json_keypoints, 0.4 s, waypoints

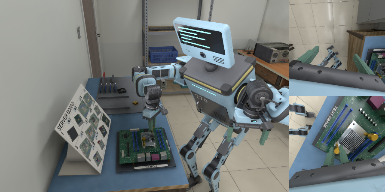R 518 -35 94, 0 0 -100, 94 35 0, 17. L 381 379 225, -1 0 -100, 71 -71 -1, 110. Base. Camera 1043 647 751, -50 -72 -48, -82 58 -1
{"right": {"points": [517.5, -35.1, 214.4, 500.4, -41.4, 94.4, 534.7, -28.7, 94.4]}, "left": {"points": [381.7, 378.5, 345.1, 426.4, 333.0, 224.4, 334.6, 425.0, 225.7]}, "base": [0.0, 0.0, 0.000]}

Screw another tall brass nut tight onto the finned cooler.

{"right": {"points": [517.5, -35.3, 215.1, 509.0, -30.1, 95.1, 526.1, -40.5, 95.1]}, "left": {"points": [381.6, 378.2, 345.1, 426.3, 332.7, 224.5, 334.4, 424.7, 225.8]}, "base": [0.0, 0.1, 0.000]}
